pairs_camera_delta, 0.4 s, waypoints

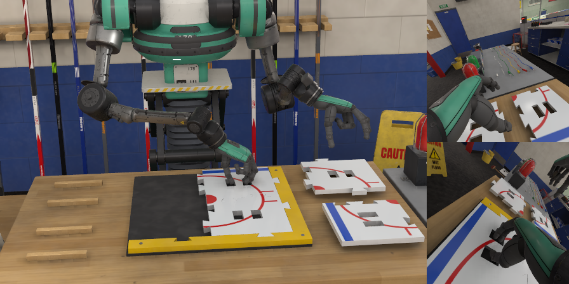R 73 107 1802, 5 93 37, 100 -8 6, 26, tips 15 27 124, 24 68 125, 6 68 125, -10 40 66, -21 39 59. L 361 -9 1663, 24 97 -8, -97 24 -4, 81, tips 15 2 124, 24 -91 126, 6 -96 125, -10 -40 66, -22 -39 60. Base. Camera 785, -2 -93 -36

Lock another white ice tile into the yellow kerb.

R: position x=-14 y=-40 z=-22 rotation rx=-2.2 ry=+4.9 rz=-0.7 grip=+11 thumb thumb_x=+0 thumb_y=-8 thumb_z=+0 index index_x=+0 index_y=+7 index_z=+0 middle middle_x=+0 middle_y=+7 middle_z=+0 ring ring_x=+0 ring_y=+0 ring_z=-1 little little_x=+0 little_y=+0 little_z=+0 | L: position x=+4 y=+10 z=+38 rotation rx=+0.8 ry=-0.1 rz=-0.9 grip=-36 thumb thumb_x=+0 thumb_y=-20 thumb_z=+0 index index_x=+0 index_y=+19 index_z=+0 middle middle_x=+0 middle_y=+19 middle_z=+0 ring ring_x=+0 ring_y=+0 ring_z=+0 little little_x=+1 little_y=+1 little_z=+1 | base forward=+0 left=+0 turn_left=+0.0
